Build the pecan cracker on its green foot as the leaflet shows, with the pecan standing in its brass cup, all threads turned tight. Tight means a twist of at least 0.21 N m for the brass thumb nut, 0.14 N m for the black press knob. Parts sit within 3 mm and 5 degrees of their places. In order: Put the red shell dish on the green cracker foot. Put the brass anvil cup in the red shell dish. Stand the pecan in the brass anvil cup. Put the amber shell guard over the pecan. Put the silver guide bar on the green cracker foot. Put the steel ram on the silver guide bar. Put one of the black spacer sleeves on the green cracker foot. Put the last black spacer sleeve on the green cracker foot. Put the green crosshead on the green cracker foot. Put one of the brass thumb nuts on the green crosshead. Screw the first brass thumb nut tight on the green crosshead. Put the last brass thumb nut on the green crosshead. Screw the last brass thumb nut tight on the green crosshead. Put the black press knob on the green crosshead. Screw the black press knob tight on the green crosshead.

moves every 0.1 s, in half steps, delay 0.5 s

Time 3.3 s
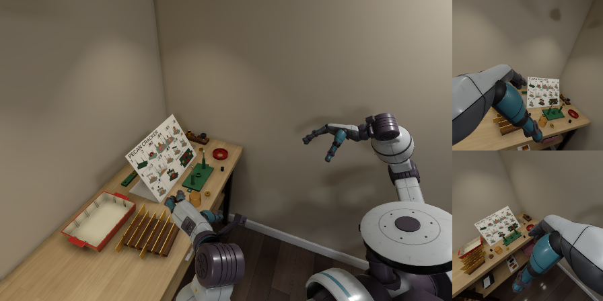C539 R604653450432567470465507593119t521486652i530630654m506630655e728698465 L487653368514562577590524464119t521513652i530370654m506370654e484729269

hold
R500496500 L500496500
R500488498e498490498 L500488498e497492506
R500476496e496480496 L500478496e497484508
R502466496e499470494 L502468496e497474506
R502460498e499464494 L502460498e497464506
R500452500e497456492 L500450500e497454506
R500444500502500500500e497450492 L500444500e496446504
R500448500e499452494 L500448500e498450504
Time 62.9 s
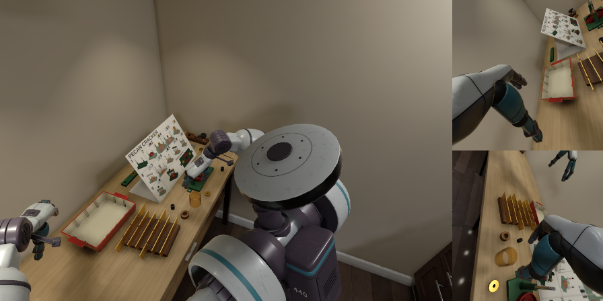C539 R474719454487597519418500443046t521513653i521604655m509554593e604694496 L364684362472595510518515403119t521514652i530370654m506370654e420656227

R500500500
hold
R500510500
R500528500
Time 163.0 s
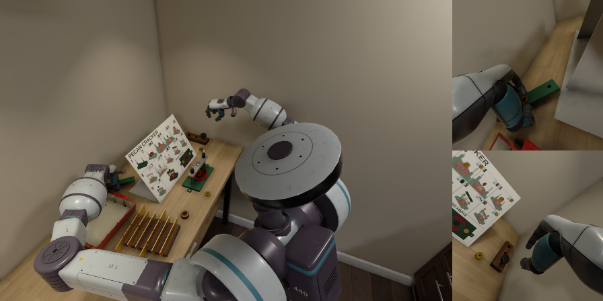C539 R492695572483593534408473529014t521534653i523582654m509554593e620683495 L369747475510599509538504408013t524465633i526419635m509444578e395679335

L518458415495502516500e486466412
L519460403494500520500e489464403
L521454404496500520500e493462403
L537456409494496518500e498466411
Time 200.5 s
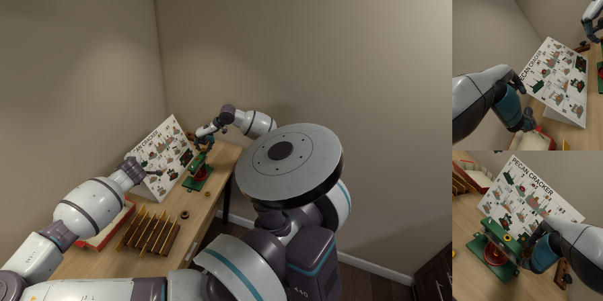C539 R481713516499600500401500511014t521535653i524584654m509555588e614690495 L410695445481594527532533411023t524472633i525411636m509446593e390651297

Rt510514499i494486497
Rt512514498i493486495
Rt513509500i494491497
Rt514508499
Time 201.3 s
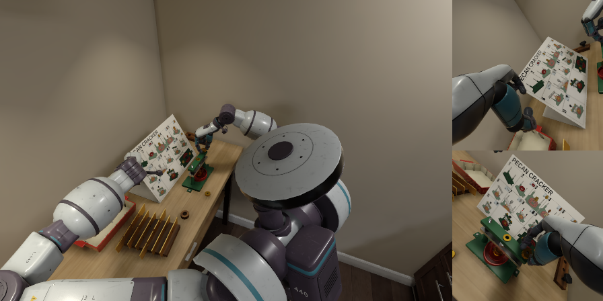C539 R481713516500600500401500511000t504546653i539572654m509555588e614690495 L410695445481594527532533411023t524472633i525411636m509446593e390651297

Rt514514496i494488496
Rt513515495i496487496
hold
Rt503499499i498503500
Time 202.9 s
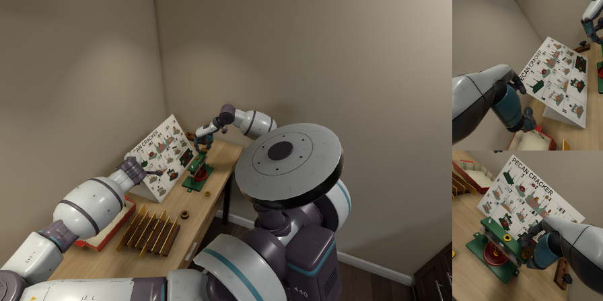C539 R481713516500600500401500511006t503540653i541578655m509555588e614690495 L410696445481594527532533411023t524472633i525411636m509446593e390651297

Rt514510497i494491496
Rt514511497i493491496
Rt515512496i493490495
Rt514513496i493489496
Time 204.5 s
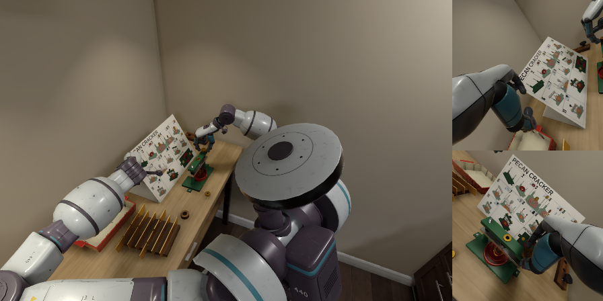C539 R481713516500600500401500511015t521534653i524585655m509555588e614690495 L410695445481594527532533411023t524472633i525411636m509446593e390651297

Rt514509500
Ri495491497
Rt513508499i494491497
Rt513509498i493491496
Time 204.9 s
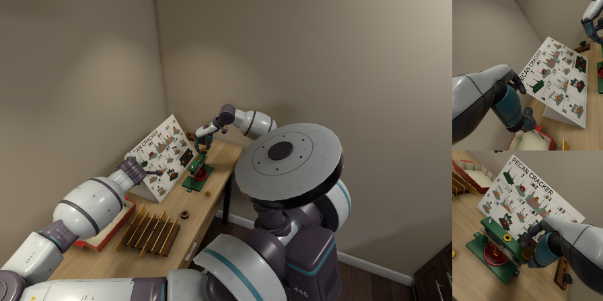C539 R481713516500600500401500511003t502542653i542577655m509555588e614690495 L410695445481594527532533411023t524472633i525411636m509446593e390651297

Rt515510497i493491496
Rt515512496i493490495
Rt515513496i493489496
Rt514514496i494488496
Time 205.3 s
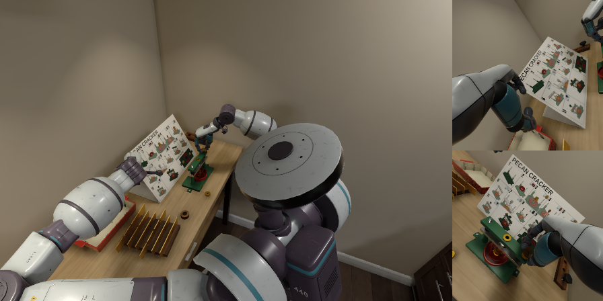C539 R481713516499600500401499511000t505545653i539573654m509555588e614690495 L410695445481594527532533411023t524472633i525411636m509446593e390651297

Rt512515495i496487496
Rt505500499i497501499
Rt502498499i498503500
Rt501496500i500505500
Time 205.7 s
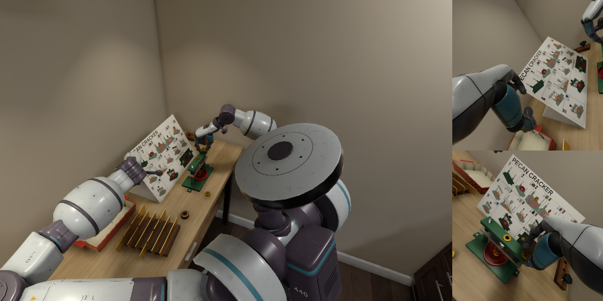C539 R481713516500600500401500511006t511540654i532577655m509555588e614690495 L410696445481594527532533411023t524472633i525411636m509446593e390651297

Rt498497500i502504500
Rt492500500i509501500
Rt485505500i514496500
Rt483509500i515491500
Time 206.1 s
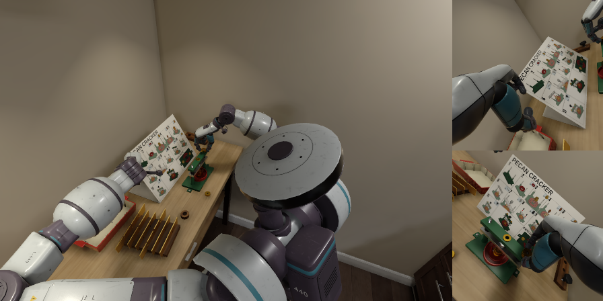C539 R481713516499600500401499511010t520537654i524580655m509555588e614690495 L410696445481594527532533411023t524472633i525411636m509446593e390651297

Rt489510500i510490500
Rt500512499i502489498
Rt509514499i495487497
Rt512515498i492486496
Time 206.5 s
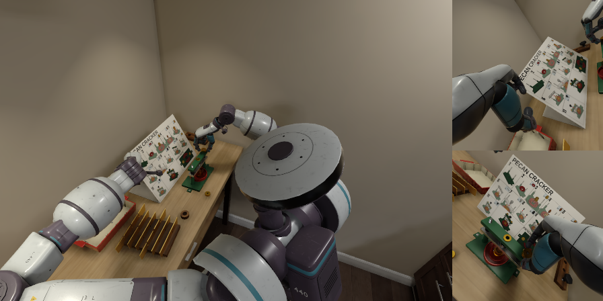C539 R481713516500600500401500511016t518533653i526585654m509555588e614690495 L410695445481594527532533411023t524472633i525411636m509446593e390651297

Rt513509499i494491497
Rt513508499i494492497
Rt514508498i494492496
Rt514510498i493491496
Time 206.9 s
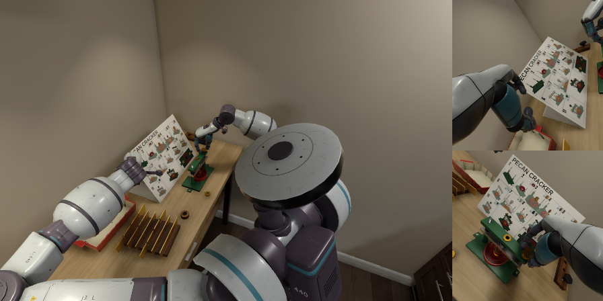C539 R481713516500600500401500511001t502544654i541574654m509555588e614690495 L410695445481594527532533411023t524472633i525411636m509446593e390651297

Rt514511497i493491496
Rt514513496i493490496
Rt514514495i494488495
Rt513515495i496487496
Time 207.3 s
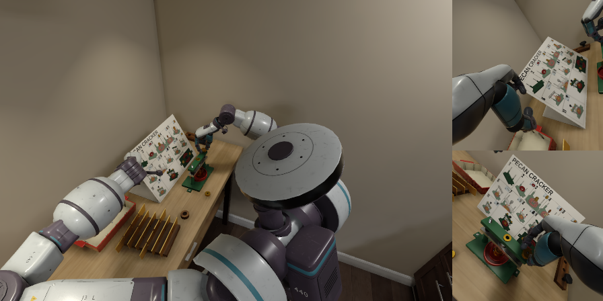C539 R481713516499600500401499511000t506544654i537573654m509555588e614690495 L410695445481594527532533411023t524472633i525411636m509446593e390651297

Rt511516495i498486496
Rt503499499i498502500
Rt501496499i499505499
Rt499496500i501505500
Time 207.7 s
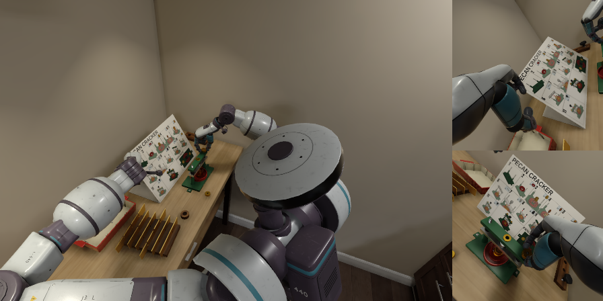C539 R481713516499600500401499511007t513539654i530578655m509555588e614690495 L410696445481594527532533411023t524472633i525411636m509446593e390651297

Rt494498500i506502500
Rt487503500i512498500
Rt483508500i516493500
Rt485510500i513491500
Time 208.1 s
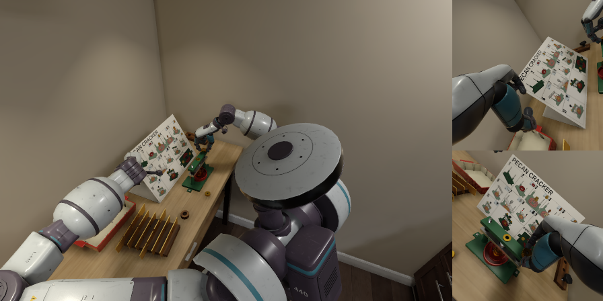C539 R481713516499600500401499511011t521537654i524581655m509555588e614690495 L410696445481594527532533411023t524472633i525411636m509446593e390651297

Rt495511499i505490499
Rt506513499i497488498
Rt512515498i492486496
Rt514509500i494490497
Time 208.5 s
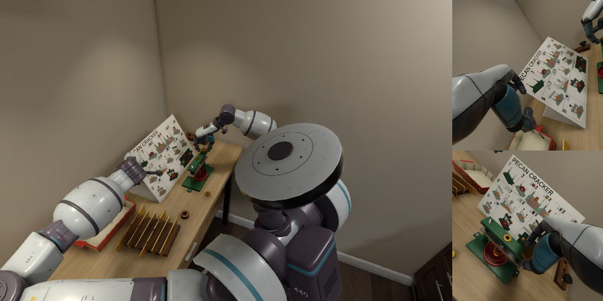C539 R481713516500600500401500511015t515534653i530584654m509555588e614690495 L410695445481594527532533411023t524472633i525411636m509446593e390651297

Ri494491497
Rt514508499i494491497
Rt514509498i493491496
R500502500t515511497i493491496
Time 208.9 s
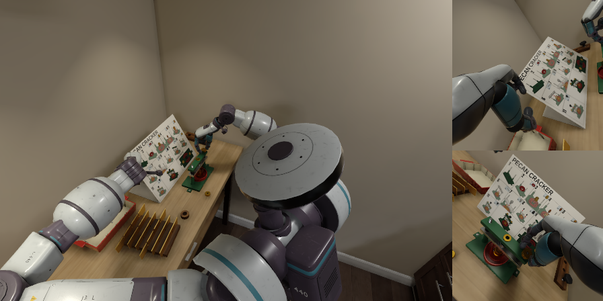C539 R481713516500600500401500511000t503545653i540573654m509555588e614690495 L410696445481594527532533411023t524472633i525411636m509446593e390651297

Rt515512496i493490495
Rt515513495i494489495
Rt514515495i495488495
Ri497487496
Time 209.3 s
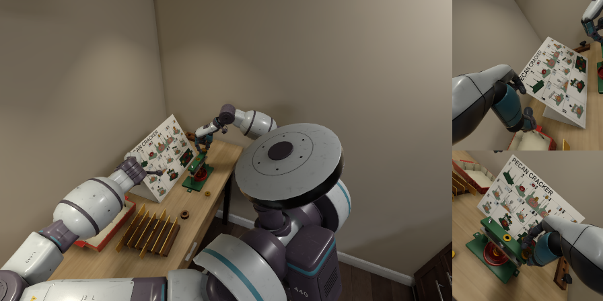C539 R481713516499600500401499511000t506544654i537573654m509555588e614690495 L410695445481594527532533411023t524472633i525411636m509446593e390651297

Rt504500499i496501500
Rt501497499i498504500
Rt500496499i499505500
Rt497497500i503503500
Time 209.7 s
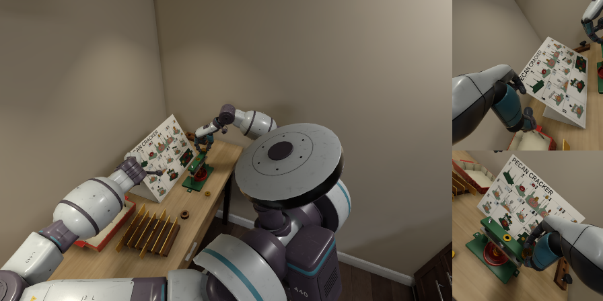C539 R481713516499600500401499511007t513539654i530579655m509555588e614690495 L410696445481594527532533411023t524472633i525411636m509446593e390651297

Rt490501500i510500500
Rt484506500i515494500
Rt484510500i515491500
Rt491510500i508491500
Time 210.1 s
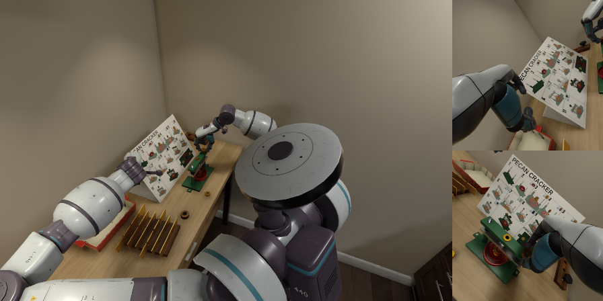C539 R481713516499600500401499511012t520536653i523582654m509555588e614690495 L410695445481594527532533411023t524472633i525411636m509446593e390651297

Rt502512500i500489499
Rt510514499i494486497
Rt513514498i493486495
Rt513508500i494491497
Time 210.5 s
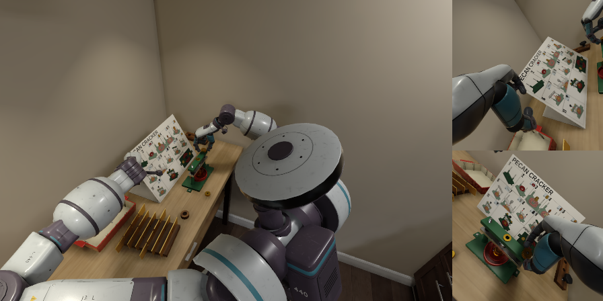C539 R481713516500600500401500511013t511535653i533583655m509555588e614690495 L410695445481594527532533411023t524472633i525411636m509446593e390651297

Rt514508499i494491496
Rt515508498i494491496
Rt515510497i494491495
Rt515511496i493490495
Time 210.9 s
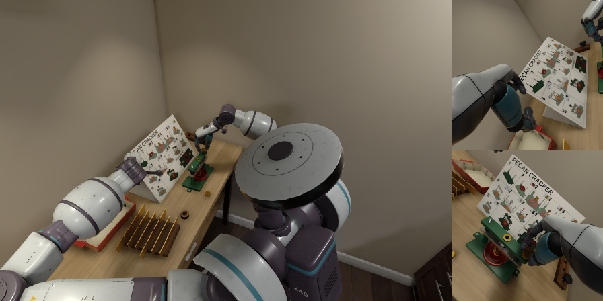C539 R481713516500600500401500511000t504546653i539572654m509555588e614690495 L410695445481594527532533411023t524472633i525411636m509446593e390651297

R500500498t515512496i493489496
Rt514514496i493488496
Rt513515495i495487496
hold
